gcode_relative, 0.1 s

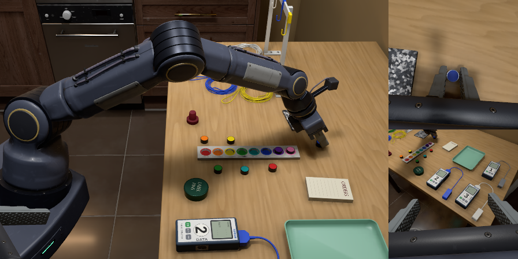R 404 -47 305, 33 76 -56, 94 -32 12, 110. L 546 667 23, 39 36 -85, 68 -73 0, 20. Camera 726 -232 766, -41 65 -64, 84 54 0

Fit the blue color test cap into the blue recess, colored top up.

T2 G91 G1 X0.1 Y0.1 Z5.7 A0.0 B0.0 C0.0 S15.1
